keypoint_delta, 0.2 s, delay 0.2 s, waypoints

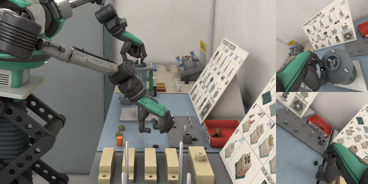R 57 433 1101, -1 100 1, 100 1 -1, 15, tips 17 25 106, 17 66 107, 6 43 73, -10 40 65, -21 39 58. L -14 282 1444, 1 100 0, -88 1 -48, 5, tips 18 -32 107, 19 -59 109, 6 -45 63, -10 -42 56, -22 -42 51. Base. Camera 475, 0 26 97, 100 -1 0

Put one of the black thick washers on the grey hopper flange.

R500514500504500500495500500t501501501i499502500m500500502r500500501l500500501 L500501500496499498504499502t500501500i500499500m500500500r501501501l500500500 B500500500
